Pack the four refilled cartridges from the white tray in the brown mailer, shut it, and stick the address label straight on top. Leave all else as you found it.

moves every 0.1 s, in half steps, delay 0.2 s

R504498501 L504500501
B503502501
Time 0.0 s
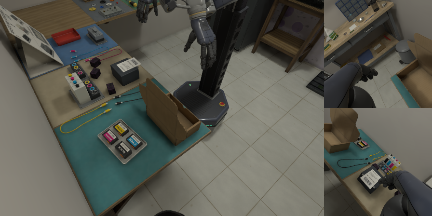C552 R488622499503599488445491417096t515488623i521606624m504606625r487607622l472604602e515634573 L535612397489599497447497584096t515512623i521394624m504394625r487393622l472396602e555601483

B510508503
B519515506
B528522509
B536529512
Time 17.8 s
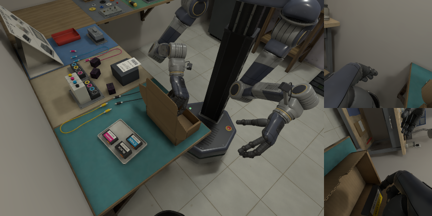C552 R514658371454582465560500420040t514510624i515585625m506545563r490543556l478542551e499657469 L571642328422562514517500598096t515512623i521394624m504394625r487393622l472396602e600664401

R499500504t502517499
hold
hold
R502498500
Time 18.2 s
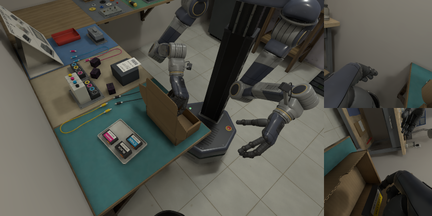C552 R514659371454582465560500420040t514510624i515585625m506545563r490543556l478542551e499657469 L571642328422562514517500598096t515512623i521394624m504394625r487393622l472396602e600664401

hold
R496508497
R491524495
R483540489
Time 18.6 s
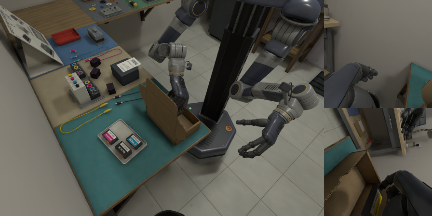C552 R514659371454582465561500420040t514509625i515585625m506545563r490543556l478542551e499657469 L571642328422562514517500598096t515512623i521394624m504394625r487393622l472396602e600664401

R480552483e510508516
R480554483
R486546488
R491538495t502518498i501483499
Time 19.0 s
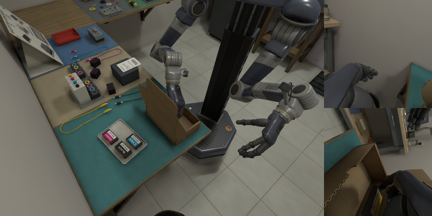C552 R510668368454582466560500420040t514509625i515585625m506545563r490543556l478542551e501658472 L571642328422562514517500598096t515512623i521394624m504394625r487393622l472396602e600664401

R496534499
R500530500
R502526502
R502518502t500509500i500491500
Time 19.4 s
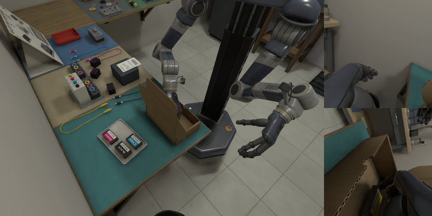C552 R508677366454582465560500420040t515510624i515585626m506545563r490543556l478542551e504660474 L571642328422562514517500598096t515512623i521394624m504394625r487393622l472396602e600664401

R502508502t499500500i500499500
Rt500498500i500501500
Rt500498500i500503500
Rt500497500i500504500
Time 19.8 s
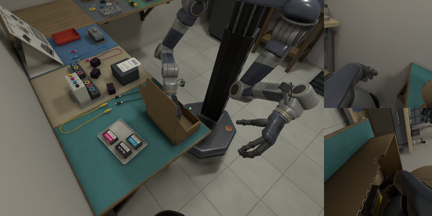C552 R508680366454582465560500420042t515508625i515586626m506545563r490543556l478542551e507662476 L571642328422562514517500598096t515512623i521394624m504394625r487393622l472396602e600664401

Rt500495500i500504500m500499503r500499502l500499501
Rt500496500i500502500m500499507r500500504l501497503
Rm500498507r500499504l501498505
Rm500500506r500497504
Rm500500505r500497504l500500502
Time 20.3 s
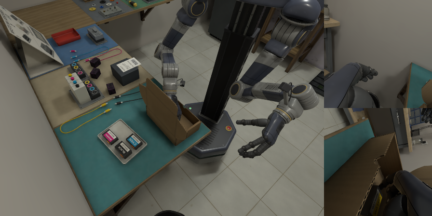C552 R508680366454582465561500420049t515504625i515591626m506544566r490542558l478540552e507662476 L571642328422562514517500598096t515512623i521394624m504394625r487393622l472396602e600664401

Rr500499505l500501503
hold
Rl500500502
R505488505t500499500i500501500m500500501l500500501
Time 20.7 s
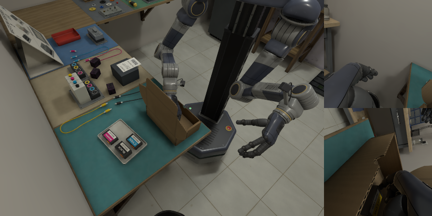C552 R508680366454582465561500420049t515503625i515591626m506543573r490540564l478539556e507662476 L571642328422562514517500598096t515512623i521394624m504394625r487393622l472396602e600664401

R511468508
R516444513l501500501
R521424519
R513416532502502498500
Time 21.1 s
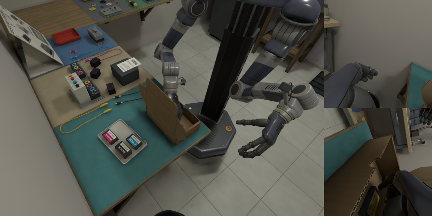C552 R509677367454582465561500420050t515502625i515592626m506543574r490540566l478540559e506661475 L571642328422562514517500598096t515512623i521394624m504394625r487393622l472396602e600664401

R496422552505500495500
R471444571505498491500l500499500e474484528
R448470581508498489500e488492553
R436486588510498489500
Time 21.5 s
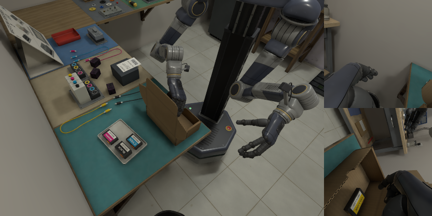C552 R511660374456583466560500420050t515502625i515592626m506543574r490540566l479540559e501658473 L572642328422561514517500598096t515512623i521394624m504394625r487393622l472396602e600664401

R435492587510496489500
R433494585510496487500
R429494584512498488500
R420496573510498489500
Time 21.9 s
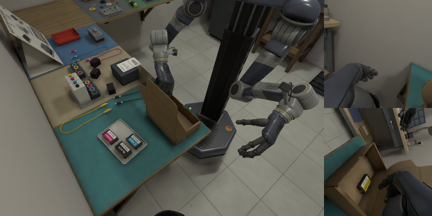C552 R499656392463588470562500422050t515502625i515592626m506543574r490540566l479539559e501658485 L571642328422562514517500598096t515512623i521394624m504394625r487393622l472396602e600663401

R409500553510496489500
R402504522507496491500
R403506484505496495500e441456489
R412510453e440454471
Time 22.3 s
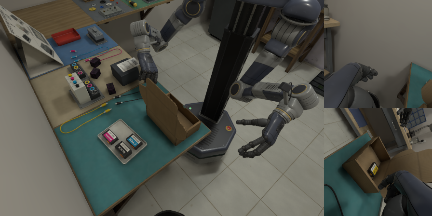C552 R482656407471593476564500423050t515502625i515592626m506543574r490540566l479539559e498655493 L571642328422562514517500598096t515512623i521394624m504394625r487393622l472396602e600663401

R425512430502498500500e447456452
R446512415500496500500e455460437
R466510404e464464430
R485512399500498502500
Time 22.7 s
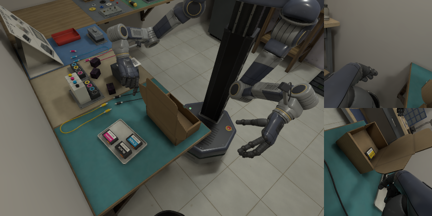C552 R462658399475594478566500425050t515502625i515592626m506543574r490540566l479539559e486645487 L571642328422562514517500598096t515512623i521394624m504394625r487393622l472396602e600664401

R503512395
R516512393498498502500
R520512394498496502500
R521510396
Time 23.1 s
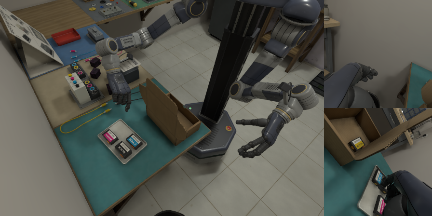C552 R458660377476594478568500427050t515502625i515592626m506543574r490540566l479539559e480637470 L571642328422562514517500598096t515512623i521394624m504394625r487393622l472396602e600664401

R521510396500498502500
R521512402
R519510410498498502500
R517508428
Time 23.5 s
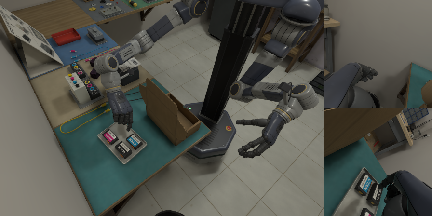C552 R462663354476594477570500428050t515502625i515592626m506543574r490540566l479539559e481631451 L571642328422562514517500598096t515512623i521394624m504394625r487393622l472396602e600664401

R514506449
R508504471
hold
hold
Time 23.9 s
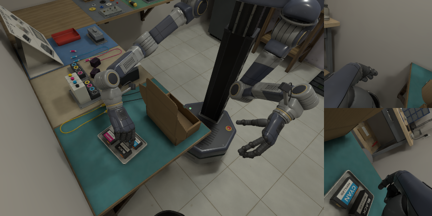C552 R465665337476594476570500429050t515502625i515592626m506543574r490540566l479539559e485624436 L571642328422562514517500598096t515512623i521394624m504394625r487393622l472396602e600664401

hold
hold
R496520497500498500500
R493540495
